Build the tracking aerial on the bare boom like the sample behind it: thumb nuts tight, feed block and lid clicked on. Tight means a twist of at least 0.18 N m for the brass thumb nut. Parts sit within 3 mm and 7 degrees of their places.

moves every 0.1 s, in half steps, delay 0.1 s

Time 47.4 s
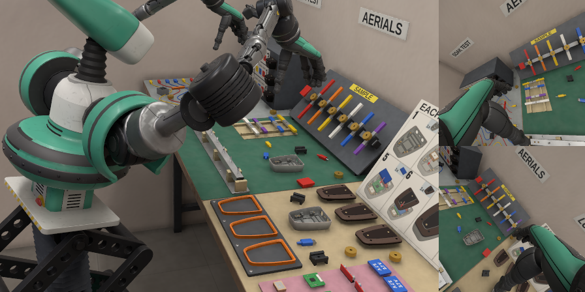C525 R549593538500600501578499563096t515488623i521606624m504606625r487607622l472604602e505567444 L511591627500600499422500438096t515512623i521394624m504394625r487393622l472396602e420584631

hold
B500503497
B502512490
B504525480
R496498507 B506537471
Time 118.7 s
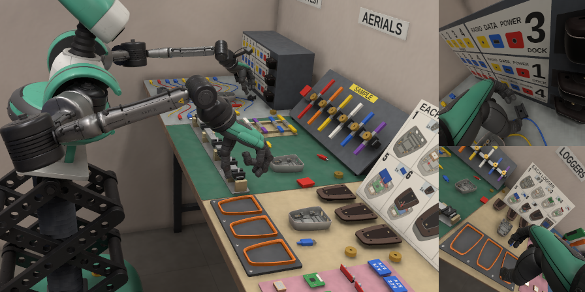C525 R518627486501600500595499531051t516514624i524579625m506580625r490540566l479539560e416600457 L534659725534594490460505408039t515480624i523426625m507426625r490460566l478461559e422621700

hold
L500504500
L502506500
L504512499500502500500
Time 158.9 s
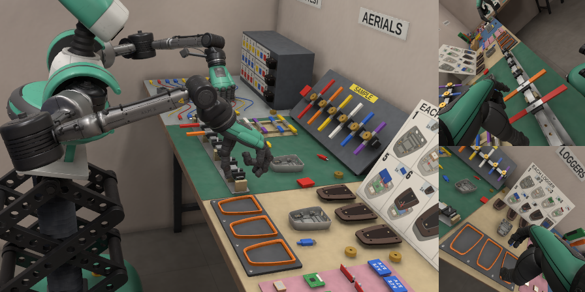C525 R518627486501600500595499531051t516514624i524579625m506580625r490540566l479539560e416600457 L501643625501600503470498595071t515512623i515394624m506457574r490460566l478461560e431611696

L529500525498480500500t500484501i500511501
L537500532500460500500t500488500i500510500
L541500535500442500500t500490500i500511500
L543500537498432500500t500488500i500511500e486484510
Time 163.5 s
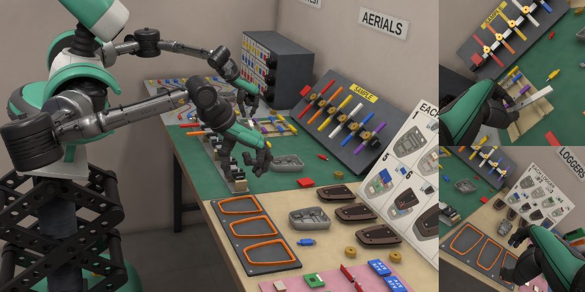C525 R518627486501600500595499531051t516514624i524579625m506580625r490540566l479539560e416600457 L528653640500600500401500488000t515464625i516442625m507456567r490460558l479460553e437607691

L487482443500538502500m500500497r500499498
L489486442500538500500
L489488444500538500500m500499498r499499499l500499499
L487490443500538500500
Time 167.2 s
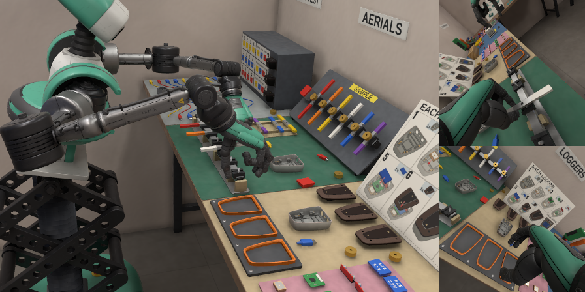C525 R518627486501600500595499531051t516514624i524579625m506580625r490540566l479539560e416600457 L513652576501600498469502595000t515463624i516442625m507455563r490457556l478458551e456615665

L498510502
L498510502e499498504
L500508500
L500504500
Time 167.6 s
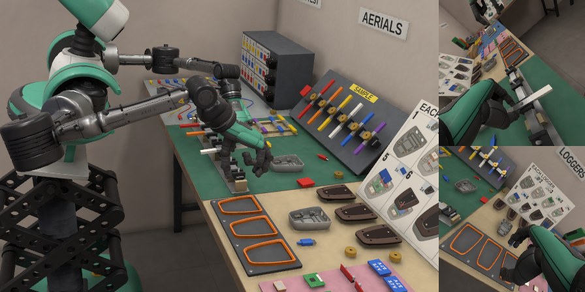C525 R518627486501600500595499531051t516514624i524579625m506580625r490540566l479539560e416600457 L513654576501600499469502595000t515463624i516442625m507455563r490457556l478458551e456615665

hold
L498500500
hold
L500500500
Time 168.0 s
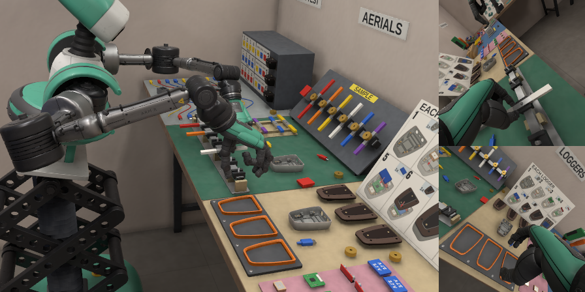C525 R518627486501600500595499531051t516514624i524579625m506580625r490540566l479539560e416600457 L513655576501600498469502595000t515463624i516442625m507455563r490457556l478458551e456615665

hold
Ri500502500m500499500
Rt499494501i498508501m499490497
Rt499485501i495517501m498471479
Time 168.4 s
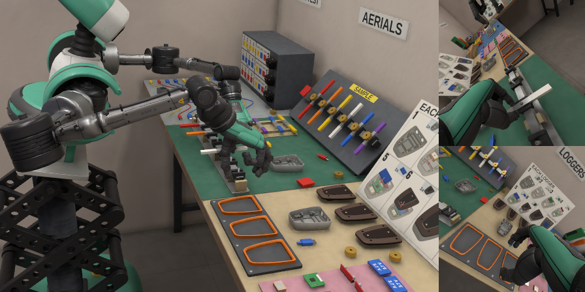C525 R518627486501600500595499531051t516514624i524579625m506580625r490540566l479539560e416600457 L513655576501600499469502595000t515463624i516442625m507455563r490457556l478458551e456615665

Rt500478499i494522499m499467460 Lt503483494
Rt500481498i493517497m501479461
Rm501492475
Ri498502499m501499489
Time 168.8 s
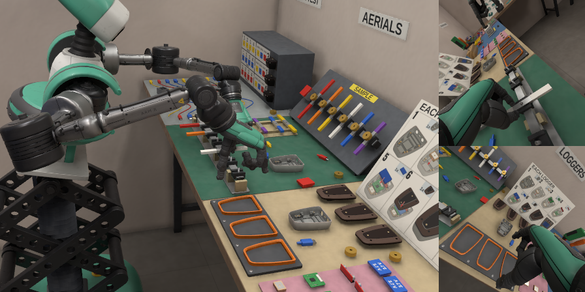C525 R518627486501600500595499531067t515492624i517603625m505545587r490540566l479539560e416600457 L513655576501600498469502595000t515463624i516442625m507455563r490457556l478458551e456615665

Rm501499494
Ri500503499m500500496
R500500510t501505501i500494501m500500498 Lt502491497i502509497
R504500527t501510501i500488501 L500498500t500499500i500501500
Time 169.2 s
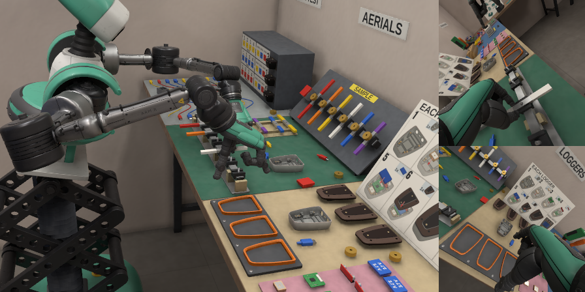C525 R518627486501600500595499531070t515488623i515604624m506543575r490540566l479539560e416600457 L513655576501600498469502595000t515463624i516442625m507455563r490457556l478458551e456615665

R508500552t500513501i500488501 Lt500501500i500499500
R512500577t500513500 Lt500501500i499499500
R515500596t500512500i500493499 L498488500t500502500i499498500
R516502604t500513500i500491499 L498466500t500502500i499497500
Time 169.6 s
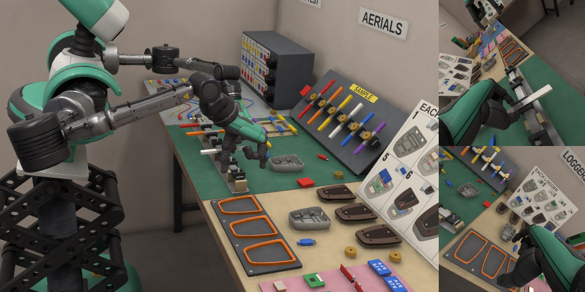C525 R520627496501600500595499531050t515502624i515590626m506544574r490540566l479539560e421600457 L513655576501600499469502595002t515465625i516440626m507455563r490457556l478458551e456615665

R516504606t500513500i500490500 L494448513t500508499i499492499m500501504r500500503l500501503
R516504608t500511500i500489500 L484440538500496500500t500513500i500487500r500501503
R516504608t500509500i500488500 L472442564500488500500t500517500i500484500m500502505r500502507l501502506
R516504608500502500500t500508500i500488500 L460450585500482502500t500513500m500500506r500501504e453476578
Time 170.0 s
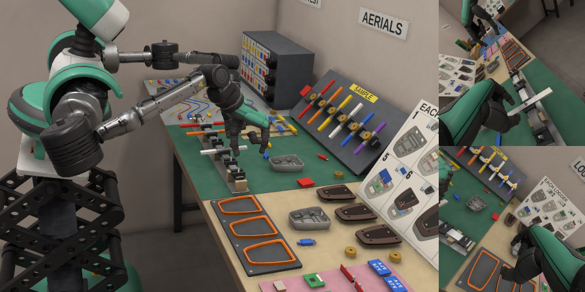C525 R523628519500600500595500531029t515517624i515578626m506544574r490540566l479539560e437603459 L512645579501600499468502595013t515473624i515432625m507456566r490458558l478459553e455612668

R516506608t500509500 L455460596500478502500m500500506r500500504l500500503e440478586
R516506608t500505500i500495500 L454468600500476502500m500499505r500500502l500500502e432486585
R518508606t500503500i500496500e596528559 L454476600500476502500r500500502e425492579
R518510606t500502499i500496499 L454480602500478502500r500500502e420492571
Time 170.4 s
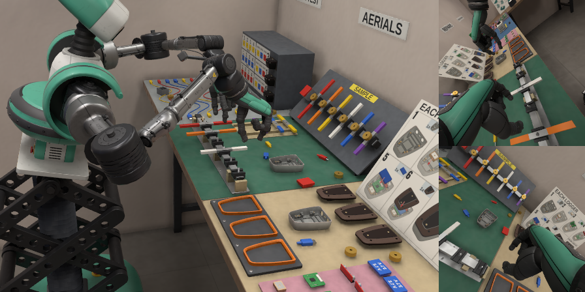C525 R527629542500600500595500531014t515527625i515567626m506544574r490540566l479539560e459610467 L503636598502600499454502589031t515485624i515421626m507457573r490459563l478460558e443607686

R516508608t501511497i502488497m500500498r500500498l500500498 L452480602500478502500l501500501
R516512608t500502499i500497499m500500499r500500501l501500500 L451484604502476502500r500501501
R516512606t500508498i501492498m500500498r500500499l500500499 L453486604502476502500r500501501
R516512606t499496502i498506502m500500501r500500501l500500501 L453488604500476502500
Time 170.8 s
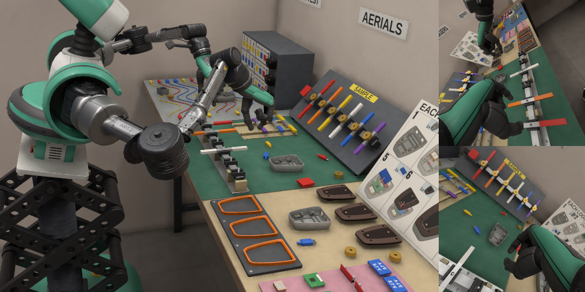C525 R530631565500600500595500531002t516533623i517558624m506544573r490540565l479539559e477614483 L493632620502600499440502580032t515486624i515421626m507456574r490459565l479461559e424607700

R516512606t500501500i500499500 L451488604500476502500
R516514606500502498500t500495502i499507502e543500588 L451488604502478502500
R516516606t500497501 L452490602502478502500
R516518604i499504501 L451492604500476502500
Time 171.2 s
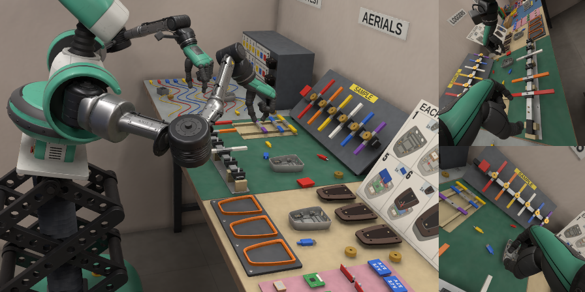C525 R534634587500600500595501530004t515532624i516560625m506544574r490540566l478539559e488616503 L483630642501600499427502568032t515486624i515421626m507456574r490460566l479461559e402607708

R516522604 L453492604500476500500
R516524604 L454492602500478500500
R516526604 L452492602502478502500
R517530602e502496591 L451494604502476502500
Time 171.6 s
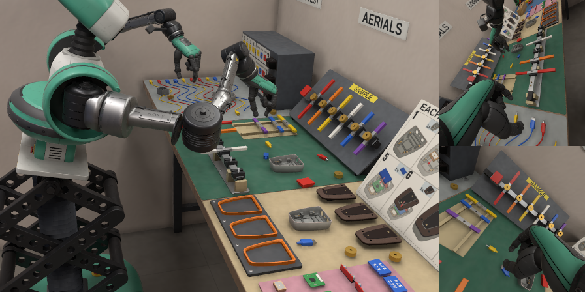C525 R537639610500600500595501530009t515530625i515564626m506544574r490540566l478539559e494617523 L473628664502600499416502555032t515486624i515421626m507456574r490460566l479461559e379607708

R517536598 L453494604500476502500
R516542594 L454496602500476502500e434502480
R514548581 L454496602502478502500e445504479
R511552560 L452496602502478500500e451502478
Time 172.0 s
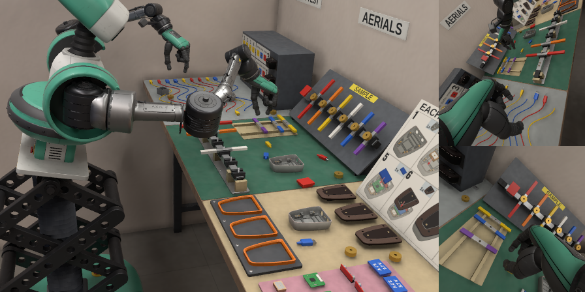C525 R540646631500600499595501530009t515530625i515564626m506544574r490540566l478539559e493616544 L463627686501600500408501539032t515486624i515421626m507456574r490460566l479461559e363606704

R509550536 L452496602500476500500e457502479
R504540515 L452496600500476500500e468502483
R502526502 L455498594502480502500
R502512498 L460500585502484502500
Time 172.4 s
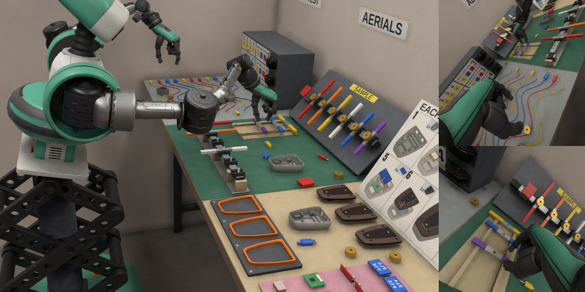C525 R542656641500600500595500530009t515530625i515564626m506544574r490540566l478539559e490619553 L453627708501600499403501523032t515486624i515421626m507456574r490460566l479461559e353607700

L469500570502490500500
L478498551
L485498530500498500500
L494498513
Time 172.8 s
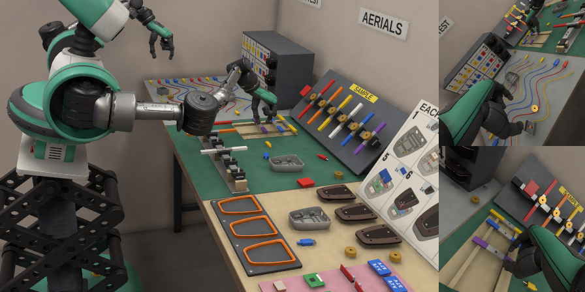C525 R542658641500600500595500530009t515530625i515564626m506544574r490540566l478539559e490620552 L446627723500600500401500515032t515486624i515421626m507456574r490460566l479461559e350606698

hold
hold
hold
hold
R500502500500502500500
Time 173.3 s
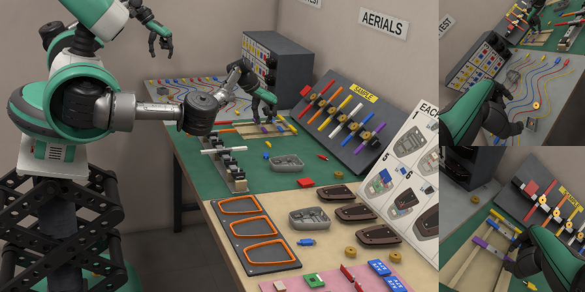C525 R542658640500600500595500530009t515530625i515564626m506544574r490540566l478539559e490620552 L445626725500600500401500514032t515486624i515421626m507456574r490460566l479461559e351606698

R498506500
R498514502
R500518500
R500520500
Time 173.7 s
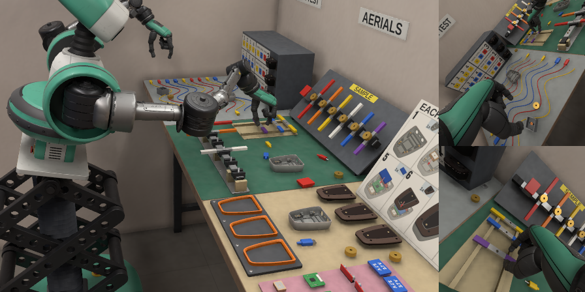C525 R542660641500600500596500529009t515530625i515564626m506544574r490540566l478539559e490621552 L445626725500600500401500514032t515486624i515421626m507456574r490460566l479461559e351606698

R500518500
R500512500
R500506500
hold
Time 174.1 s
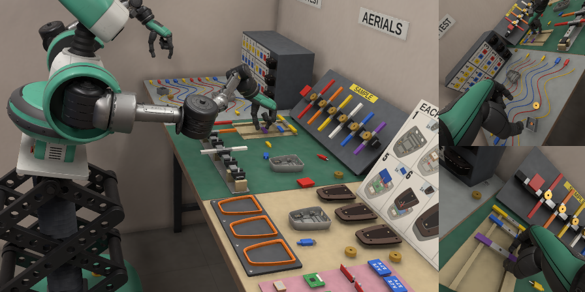C525 R542663641500600500596500529009t515530625i515564626m506544574r490540566l478539559e489622553 L445626725500600500401500514032t515486624i515421626m507456574r490460566l479461559e351606698

R500502500
hold
hold
Rt500504500i501496500
Rt500507500i501494500
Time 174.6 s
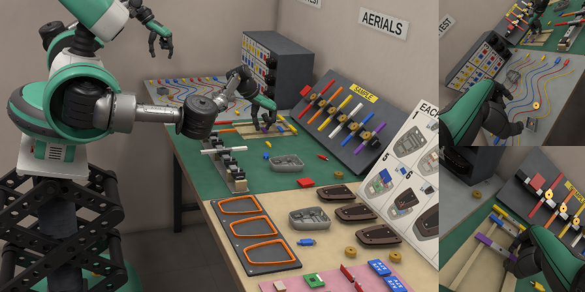C525 R542664641500600500596500529009t515530625i515564626m506544574r490540566l478539559e489623553 L445626725500600500401500514032t515486624i515421626m507456574r490460566l479461559e351606698

Ri501494500
Rt500506500i501494500
Rt500503499i500495499
Rt501510497i502489496m500500498r500500498l500500498
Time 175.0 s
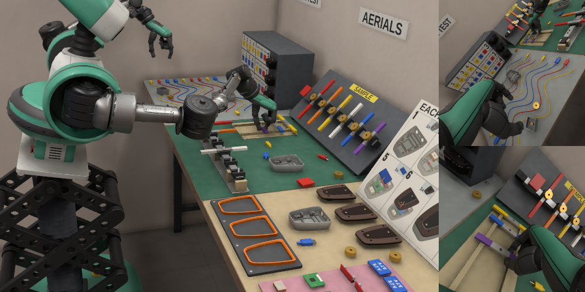C525 R542664641500600500596500529002t515535625i516559626m506544574r490540566l478539559e489623553 L445626725500600500401500514032t515486624i515421626m507456574r490460566l479461559e351606698

Rt502516494i503484493m500500497r500500497l501500497
Rt502518493i503483493m500500497
R500496498t502519493i502482493m500500497r500500497l501501497
R498480498m500500497r500500497
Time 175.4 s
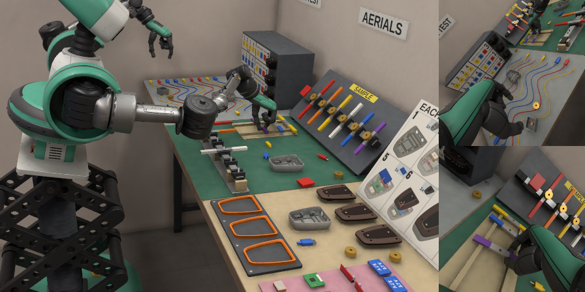C525 R542664641500600500596500529000t515536624i517557626m506544571r490540563l479539557e489623553 L445626725500600500401500514032t515486624i515421626m507456574r490460566l479461559e351606698

R499462496502498500500m500500497l500501498
R495454477500492500500m500500497r500500497l500500498
R491456454500486500500
R489464440500476500500m500500497r500501497l500501498e519494420
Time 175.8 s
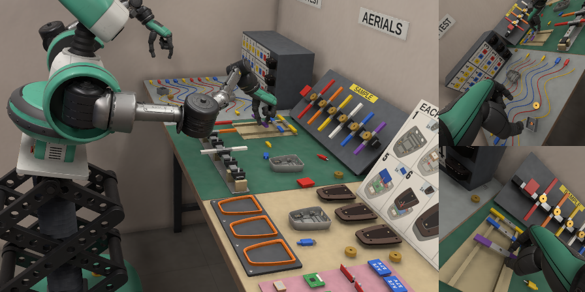C525 R542658639500600500595500531000t515536624i516557626m506544568r490540560l479540554e490621550 L445626725500600500401500514032t515486624i515421626m507456574r490460566l479461559e351606698

R488474433500468500500
R487480429498464500500m500500497l500501498
R487484429498464502500r499501499
R487486429500462502500
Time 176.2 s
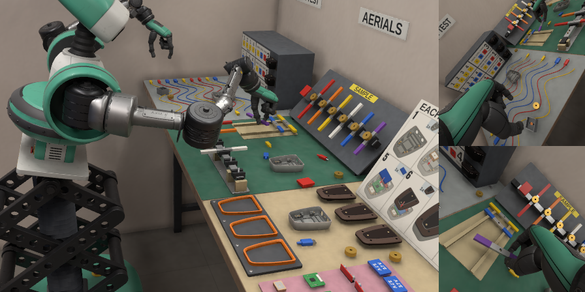C525 R539652625501600500586499550000t515536624i516557626m507544565r490541557l479541552e493621532 L445626725500600500401500514032t515486624i515421626m507456574r490460566l479461559e351607698

R485488429500462502500m500501499l500501499
R487490427498464500500m500501499r500501499
R487490427498464502500
R487492427500464502500e481496430
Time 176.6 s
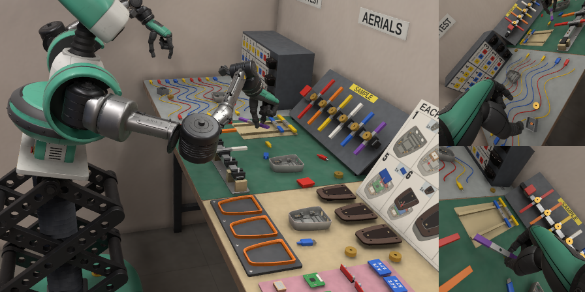C525 R537649610502600499570499571000t515536624i516557626m507545563r490542557l478542551e491622515 L445626725500600500401500514032t515486624i515421626m507456574r490460566l479461559e351607698

R487492429500464502500
R487494429500464500500
R487494427500464500500
R487494427500464500500
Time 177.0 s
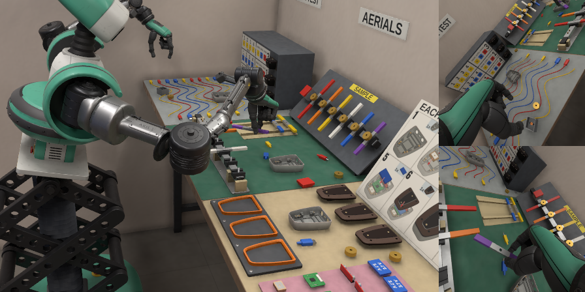C525 R534647595502600499549500587000t515536624i516557626m507545563r490542556l478542550e487622500 L445626725500600500401500514032t515486624i515421626m507456574r490460566l479461559e351606698

R487496427498464502500
R487496427498464502500
R487496429500464500500
R487496429500464500500
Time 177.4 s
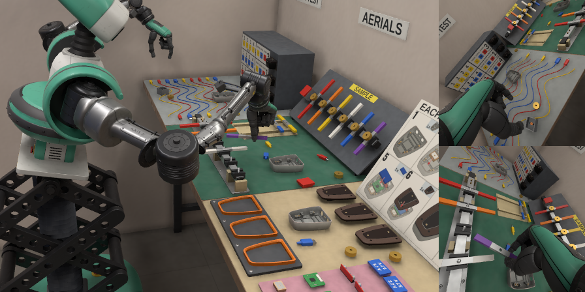C525 R531646579503600499524500597000t515536624i516557626m507545563r490542556l478542550e481622489 L445626725500600500401500514032t515486624i515421626m507456574r490460566l479461559e351606698

R487498427498462502500
R487498427498462502500
R487498427500464500500
R487500427500464500500e478488474
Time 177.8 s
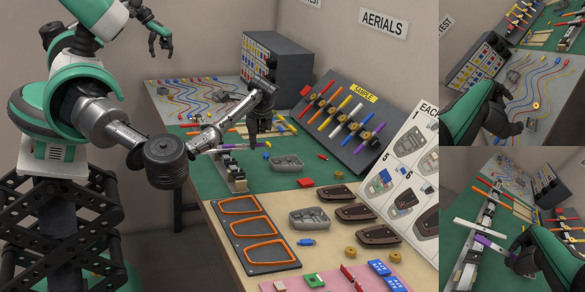C525 R528646564503600500497500600000t515536624i516557626m507545563r490542556l478542550e475621482 L445626725500600500401500514032t515486624i515421626m507456574r490460566l479461559e351606698

R487502427500466500500
R488502431498476500500
R489506442498486502500
R493512465
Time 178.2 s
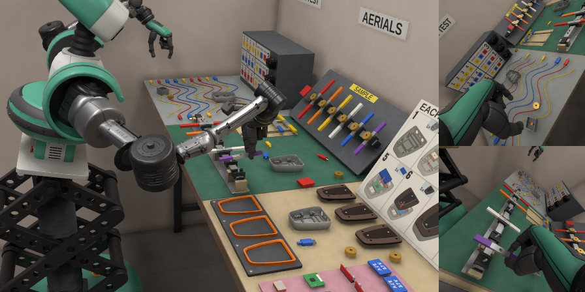C525 R526646549505600501474500597000t515536624i516557626m507545563r490542556l478542550e470619476 L445626725500600500401500514032t515486624i515421626m507456574r490460566l479461559e351606698

R498516486500498502500
R500512498
hold
hold
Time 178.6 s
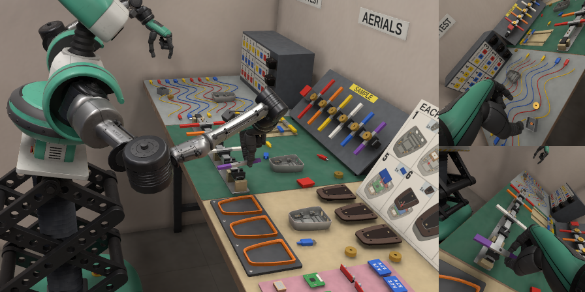C525 R525649544503600501472500596000t515536624i516557626m507545563r490542556l478542550e468619474 L445626725500600500401500514032t515486624i515421626m507456574r490460566l479461559e351606698

hold
R498500500502502500500
R498500500504506503500
R500502500503506505500
R500504500
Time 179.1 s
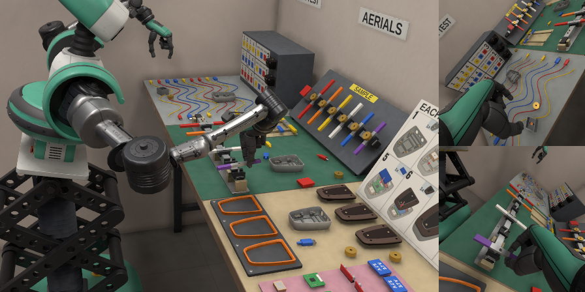C525 R525649544502600502473499596000t515536624i516557626m507545563r490542556l478542550e467619474 L445626725500600500401500514032t515486624i515421626m507456574r490460566l479461559e351606698

R500506500
R500506500
R500506500
hold
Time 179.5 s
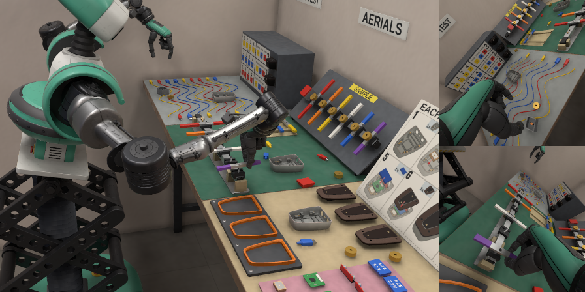C525 R525650544501600502475498597000t515536624i516557626m507545563r490542556l478542550e467619474 L445626725500600500401500514032t515486624i515421626m507456574r490460566l479461559e351606698

R500506500
R498508500
R498510500
R500510500
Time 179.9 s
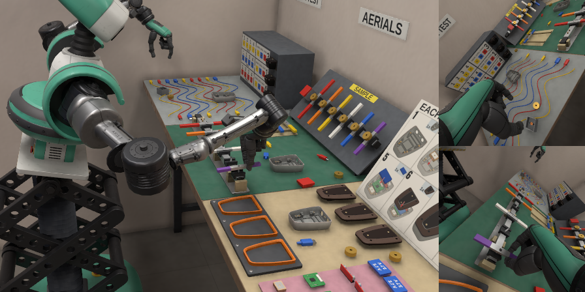C525 R525652544501600502475498597000t515536624i516557626m507545563r490542556l478542550e467620474 L445626725500600500401500514032t515486624i515421626m507456574r490460566l479461559e351606698

R500510500
R500510500
R500508500
hold
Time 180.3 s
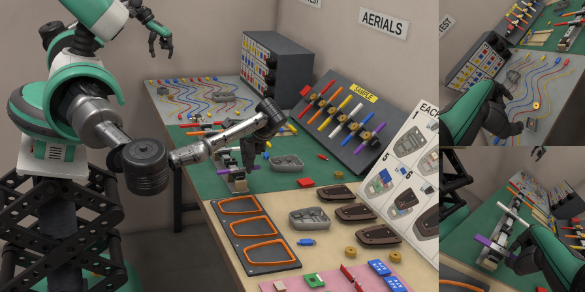C525 R525654544501600502475498597000t515536624i516557626m507545563r490542556l478542550e466620474 L445626725500600500401500514032t515486624i515421626m507456574r490460566l479461559e351606698

R498502500
hold
R500500500
hold
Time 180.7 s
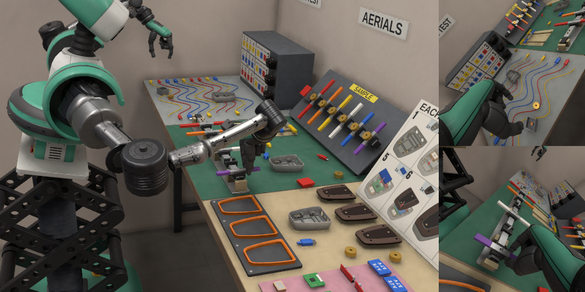C525 R524655544501600502475498597000t515536624i516557626m507545563r490542556l478542550e466620473 L445626725500600500401500514032t515486624i515421626m507456574r490460566l479461559e351606698

hold
R500498500t502509497i502491497 L516500488t500494500i500506500
Rt499500500i500499500 L536500475t500489500i500511500
R500498500t500499500i500501500 L563500459500496500500t500488500i500513500
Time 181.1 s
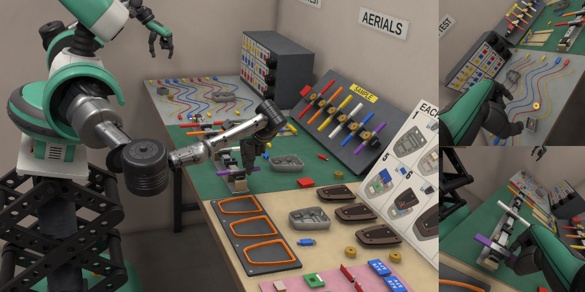C525 R525655544501600502475498597000t515536624i516557626m507545563r490542556l478542550e466620474 L446626724500600500401500514030t515485624i515422626m507456574r490460566l479461559e351606699

R500496500t500499500i500502500 L583502448500492500500t500490500i500506500
R500480500t500499500 L592504441502490500500t500497500i500505500
R501460496502502500500t500498500i499502500 L594506440500490500500t500497500
R498436486500514500500t500492500i499508500m500498503r500500503l500498503 L595506438500490500500t500497499i500506499
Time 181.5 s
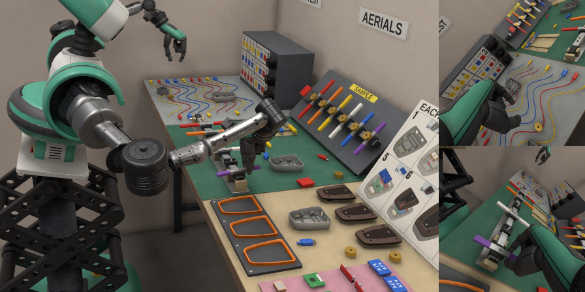C525 R525653544501600502475498597004t515533625i516560626m507545563r490542556l478542550e467620474 L462627714500600500400500510013t515473624i515433626m507456574r490460566l479461559e361606704

R497422469500526500500t500487500i499513500m500499504r500499504l500499503 L595508438500490500500t500499500i500501500
R493426444500540500500t501484500i500516500m500499508r500497504l501498505 L595508438500490498500t500499500
R490438422500550502500t501488499i500513499r500499505l501499503 L595510438500490498500
R488450409498556502500i500507499m500500506l501498503 L595512438500490498500
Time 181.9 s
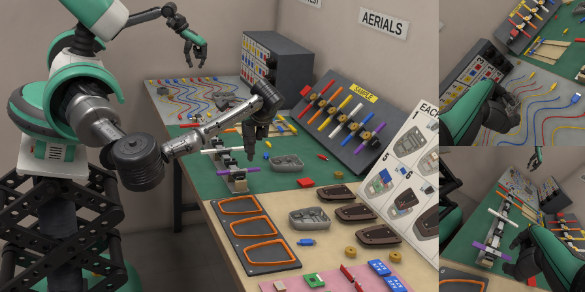C525 R524639538502600503492498600022t515521625i515572626m507544568r490541560l478540554e461614469 L483629701499600500400499502009t515471624i515436626m507456574r490460566l479461559e379607708

R488462405498556502500t500497500r500500504l501499503 L595514438502490500500e600502497
R489470401500556500500r500500502 L594516440502488500500e601498489
R487478399500554500500r500500502l500500502e405454475 L594516440500488498500e602500481
R486482397500554502500m500500501 L594518440500490498500e597502475
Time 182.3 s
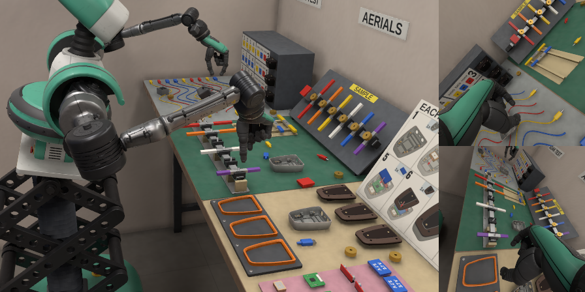C525 R522630517502600501533498594032t515514624i515579625m507544573r490540565l479539558e442603460 L503632688499600500400499495009t515471624i515436626m507456574r490460566l479461559e401608708

R487486399500554502500r500500501l500500501 L594522440500490498500
R490490407498548502500 L594524440500490498500
R492494422498540500500 L592528441502490498500
R493498438500524500500 L592532443502490498500
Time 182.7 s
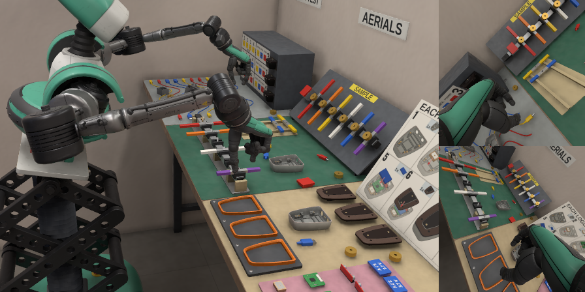C525 R519627496501600501566499575032t515514625i515579625m507544574r490540566l479539559e425595458 L523636675499600499401499487009t515471624i515436626m507456574r490460566l479461559e422609701

R495498457500510500500 L590538445500490500500
R497500477 L587546447500488500500e577504433
L580554452502490498500
R498498500 L564558463502492498500
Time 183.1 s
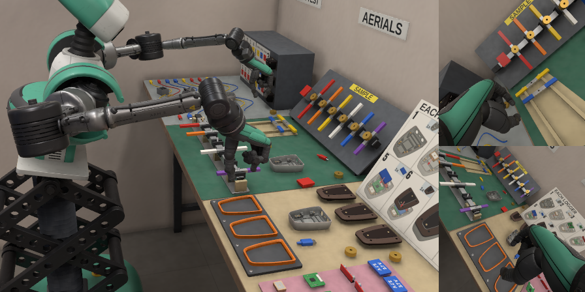C525 R518627486501600501575499567032t515514625i515579625m507544574r490540566l479539559e420594458 L543645662499600499402498480009t515470624i515436626m507456574r490460566l479461559e440610688

L544560475500494498500
L522550489
L506536499
L500520502
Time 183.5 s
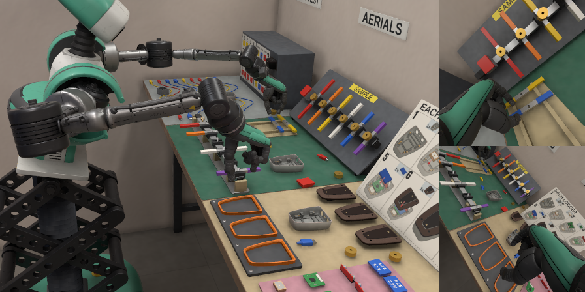C525 R518626486501600500574499567032t515514625i515579625m507544574r490540566l479539559e420594458 L553656656499600499403499475009t515470624i515436626m507456574r490460566l479461559e449614678

R500500500
L500500502
hold
hold
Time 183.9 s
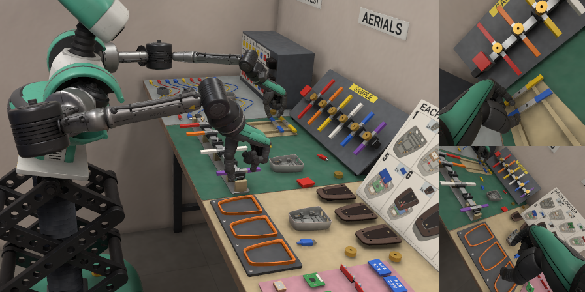C525 R518626486501600500574499567032t515514625i515579625m507544574r490540566l479539559e420594458 L553659656500600499403499475009t515470624i515436626m507456574r490460566l479461559e449615678

L500502502
L500506502
L500512500
L500518500
L500520500
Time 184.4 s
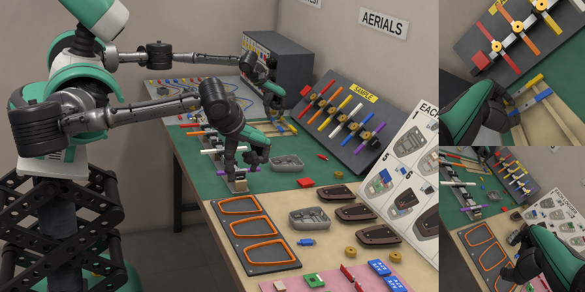C525 R518626486501600500574499567032t515514625i515579625m507544574r490540566l479539559e420594458 L553660656500600499403499475009t515470624i515436626m507456574r490460566l479461559e449616678

L500516500
L500510500
L500506500
hold
